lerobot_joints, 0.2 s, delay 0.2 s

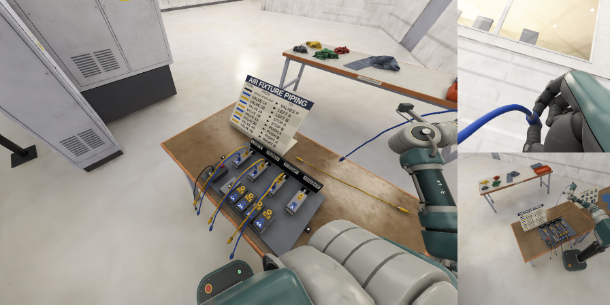R joints -41 49 64 102 -45 -81 87, 128 -800 1311, -25 -92 -31, -30 -23 92, 2, tips 16 35 106, 19 59 109, 6 44 67, -10 40 61, -20 37 57. Torso joints 847. Base. Head -23 50. Camera 121 -37 1563, 59 -24 -77, -39 -92 0
{"j1.pos": -40.7, "j2.pos": 48.6, "j3.pos": 63.8, "j4.pos": 101.6, "j5.pos": -44.5, "j6.pos": -81.1, "j7.pos": 87.0, "grip.pos": 2, "thumb_x.pos": 15.5, "thumb_y.pos": 35.0, "thumb_z.pos": 106.0, "index_x.pos": 18.6, "index_y.pos": 59.4, "index_z.pos": 109.1, "middle_x.pos": 6.2, "middle_y.pos": 43.7, "middle_z.pos": 67.4, "ring_x.pos": -9.6, "ring_y.pos": 40.4, "ring_z.pos": 60.7, "little_x.pos": -19.6, "little_y.pos": 36.7, "little_z.pos": 57.0, "t1.pos": 846.7, "forward.pos": 0.0, "left.pos": 0.0, "turn_left.pos": 0.0, "pan.pos": -22.8, "tilt.pos": 50.4}

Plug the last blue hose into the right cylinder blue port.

{"j1.pos": -44.5, "j2.pos": 35.9, "j3.pos": 73.8, "j4.pos": 118.4, "j5.pos": -39.8, "j6.pos": -76.8, "j7.pos": 86.5, "grip.pos": 0, "thumb_x.pos": 20.8, "thumb_y.pos": 57.1, "thumb_z.pos": 91.4, "index_x.pos": 23.5, "index_y.pos": 35.7, "index_z.pos": 91.1, "middle_x.pos": 6.1, "middle_y.pos": 43.8, "middle_z.pos": 67.4, "ring_x.pos": -9.8, "ring_y.pos": 40.6, "ring_z.pos": 60.5, "little_x.pos": -18.8, "little_y.pos": 36.7, "little_z.pos": 57.2, "t1.pos": 846.9, "forward.pos": 0.0, "left.pos": 0.1, "turn_left.pos": 0.0, "pan.pos": -22.7, "tilt.pos": 50.3}
